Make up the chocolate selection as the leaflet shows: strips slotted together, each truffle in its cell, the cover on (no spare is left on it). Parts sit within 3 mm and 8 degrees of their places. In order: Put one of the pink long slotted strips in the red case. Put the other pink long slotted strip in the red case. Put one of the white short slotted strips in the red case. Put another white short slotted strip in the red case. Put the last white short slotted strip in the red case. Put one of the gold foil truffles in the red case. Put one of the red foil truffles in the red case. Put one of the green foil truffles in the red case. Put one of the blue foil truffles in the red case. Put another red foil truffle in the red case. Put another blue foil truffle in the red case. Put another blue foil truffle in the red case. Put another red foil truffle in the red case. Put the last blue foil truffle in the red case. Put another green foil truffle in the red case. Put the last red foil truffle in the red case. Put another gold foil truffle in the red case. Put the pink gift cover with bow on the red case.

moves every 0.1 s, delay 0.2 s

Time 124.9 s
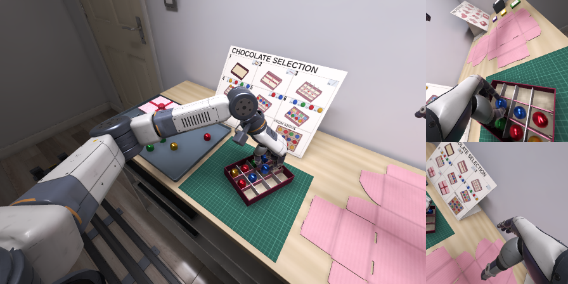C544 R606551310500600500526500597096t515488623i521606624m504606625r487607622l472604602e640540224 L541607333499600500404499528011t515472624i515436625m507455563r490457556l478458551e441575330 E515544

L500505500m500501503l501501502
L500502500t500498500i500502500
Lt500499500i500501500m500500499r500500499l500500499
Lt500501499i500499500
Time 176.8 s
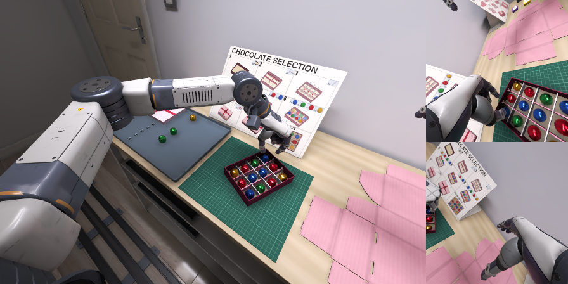C544 R606551310500600500526500597096t515488623i521606624m504606625r487607622l472604602e640540224 L545599343500600501400500509016t515475624i515431626m507457573r490460563l478460558e441552333 E515544

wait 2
L503502497t500488500i501512500
L505503492
L509506486499500500500t500498500i500504499l500501500
L511507482t501493498i501508497r500500499
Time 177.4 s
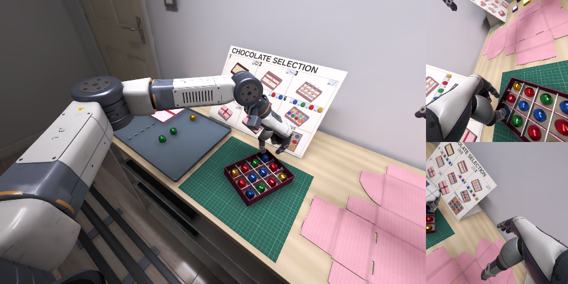C544 R606551310500600500526500597096t515488623i521606624m504606625r487607622l472604602e640540224 L546599343500600501400500509014t515474624i515433626m507457573r490460566l479460559e442552333 E515544

L514509478t500499499i500504499r500499500
L515509477t500492498i501509498m500500499r500499499l500500499
L513509478t501490497i502511497m500500497r500500497l501500497
L511508482t501488496i502511496r500500497
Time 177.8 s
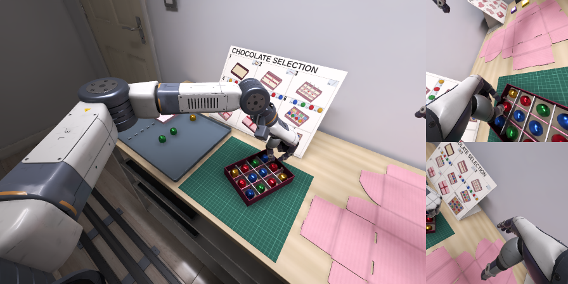C544 R606551310500600500526500597096t515488623i521606624m504606625r487607622l472604602e640540224 L550602336500600500400500509000t516464623i516444624m507457574r490460565l479461559e445552333 E515544

L508508487t501491497m500500497r500500497l501499497
L505509492t500503502i499494502m500500503r500500503l500500503
L503509496t500502501i499497501m500500503r500500503l500500503e503500500
L501509499t500505502i499494502m499500504
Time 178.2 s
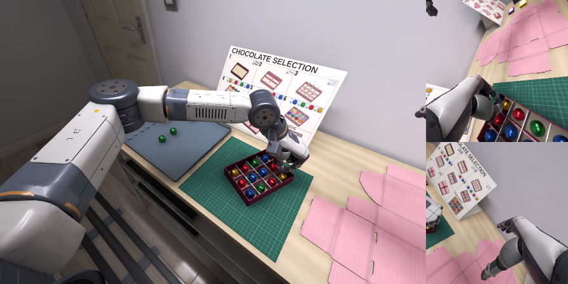C544 R605551310500600500526500597096t515488623i521606624m504606625r487607622l472604602e640540224 L555605328500600500400500509000t515460622i517449623m507457571r490460562l479461556e449553333 E515544

L500507500t499502501r500500501l500500501
L500507500t500501501
L500504501
L500502501
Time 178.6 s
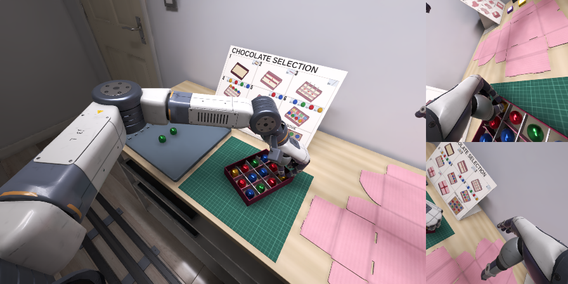C544 R606551310500600500526500597096t515488623i521606624m504606625r487607622l472604602e640540224 L555609327500600500400500509000t515464624i516444625m506457574r490460566l479461559e450554333 E515544

L500501502
L500501503
L500499502
L500497501
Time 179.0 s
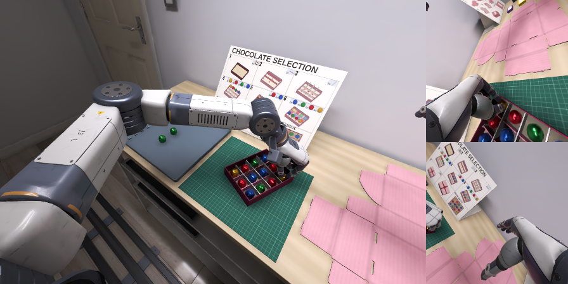C544 R606551310500600500526500597096t515488623i521606624m504606625r487607622l472604602e640540224 L555609328500600500400500509000t515463625i516443625m506457575r490460566l479461559e450555333 E515544

L500491500t499501500
L500485501
L499481502500499500500
L496480506500498500500
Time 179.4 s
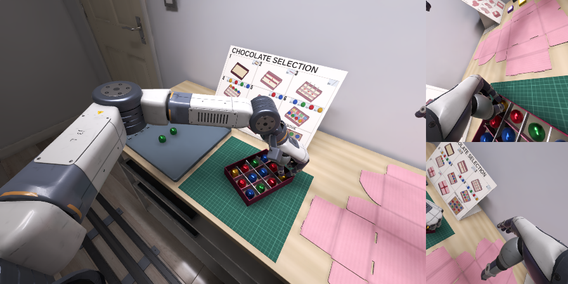C544 R605551310500600500526500597096t515488623i521606624m504606625r487607622l472604602e640540224 L555608328500600500400500509000t515463625i516443626m506457575r490460566l479461559e450554333 E515544

L488483516500494500500
L481488526500491500500
L477493532500489500500e477493499
L478497532500489500500e480496499
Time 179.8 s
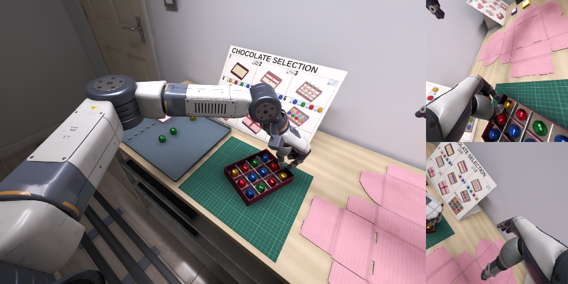C544 R605551310500600500526500597096t515488623i521606624m504606625r487607622l472604602e640540224 L553601331500600500400500506000t515464625i516443626m506457575r490460566l479461559e447551333 E515544

Re500500500 L483500525500492500500e485497499
L488501517500494500500
L494500508
L498499503
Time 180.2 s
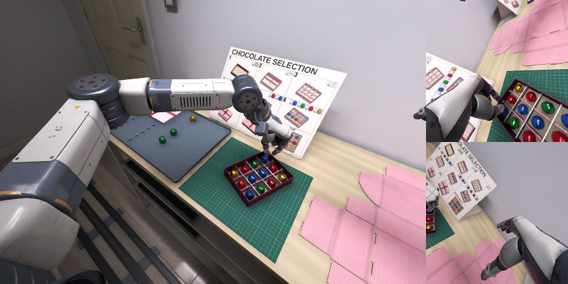C544 R606552310500600500526500597096t515488623i521606624m504606625r487607622l472604602e641540224 L545600343500600500400500492000t515464625i516443626m506457575r490460566l479461559e439550333 E515544

hold
hold
hold
L490501507500497500500t500505500i499494500
L479501516500493500500t500517500i499482500
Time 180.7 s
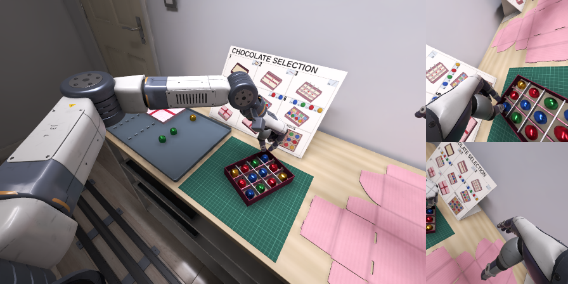C544 R606551310500600500526500597096t515488623i521606624m504606625r487607622l472604602e640540224 L543599345500600500401500489000t515464625i516443626m506457575r490460566l479461559e438549332 E515544

L466501527500489500500t500517500
L458502533500486500500
L453502537500484500500e464498491
L452502538499484501500e466498490
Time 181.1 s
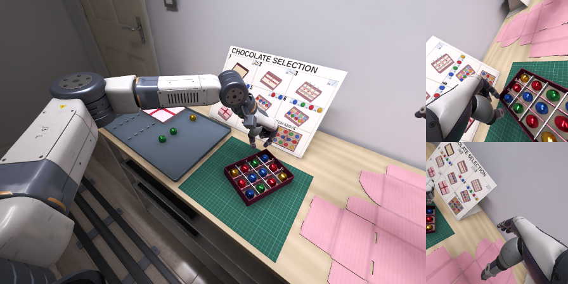C544 R605551310500600500526500597096t515488623i521606624m504606625r487607622l472604602e640540224 L536599351500600500402500481018t515476625i515430626m506457575r490460566l479461559e432549331 E515544

L453501538500484501500e471497490
L452502538500484500500e471499489
L453502537500484500500
L452501537500484500500
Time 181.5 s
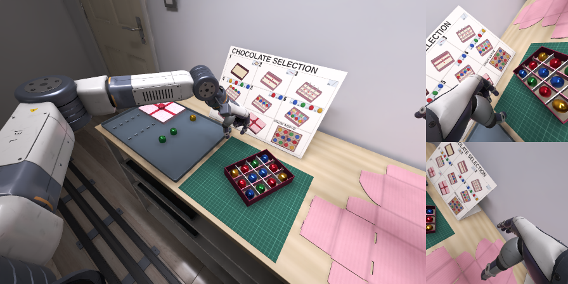C544 R606551310500600500526500597096t515488623i521606624m504606625r487607622l472604602e640540224 L517600366500600499408500460025t515481625i515425626m506457575r490460566l479461559e418549328 E515544

L452502537500484501500
L453502537500484501500
L453502538500484501500e486499492
L453502538501484500500e488498493
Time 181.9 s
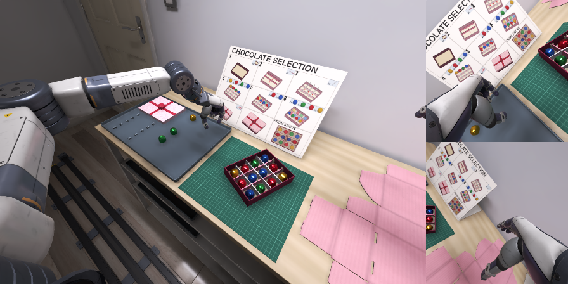C544 R606551310500600500526500597096t515488623i521606624m504606625r487607622l472604602e640540224 L498601380500600499420500440025t515481625i515425626m506457575r490460566l479461559e408549323 E515544

L452501538501484500500
L453502537500484500500
L452502538500484501500
L452502537500484501500
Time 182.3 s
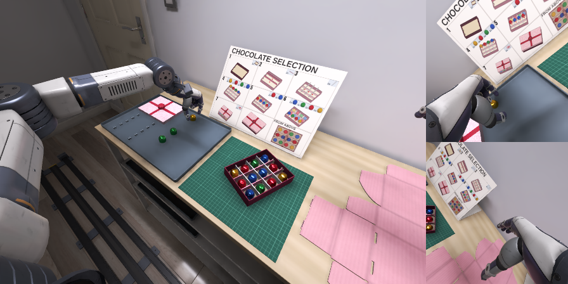C544 R606552310500600500526500597096t515488623i521606624m504606625r487607622l472604602e640540224 L479601396500600500435500424025t515481625i515425626m506457575r490460566l479461559e404550321 E515544

L453502537501484501500e504500503
L454502537501484500500e506499503
L455501536501485500500
L458502533500486500500
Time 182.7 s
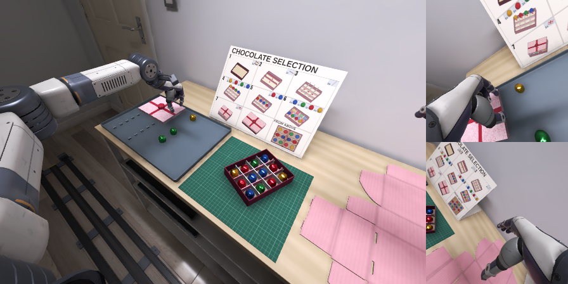C544 R606551310500600500526500597096t515488623i521606624m504606625r487607622l472604602e640540224 L460602410500600499453499412025t515481625i515425626m506457575r490460566l479461559e404551321 E515544

L468502526500489501500
L477501518501492501500
L489500509501496501500
hold
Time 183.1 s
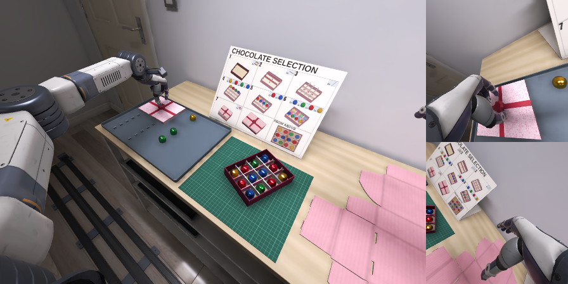C544 R606552310500600500526500597096t515488623i521606624m504606625r487607622l472604602e640540224 L443603423500600499471499404025t515481625i515425626m506457575r490460566l479461559e409552323 E515544

hold
hold
hold
L500506500
